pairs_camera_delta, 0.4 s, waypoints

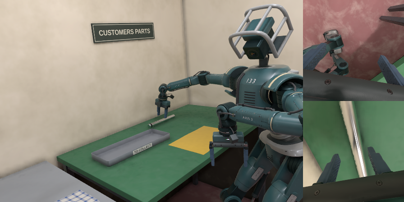R 79 106 1859, -3 94 34, 72 26 -65, 59. L 301 240 967, 10 97 21, -96 4 29, 110. Base. Camera 571, -10 -97 -22

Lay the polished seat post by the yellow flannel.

R: position x=-1 y=+43 z=+2 grip=-6
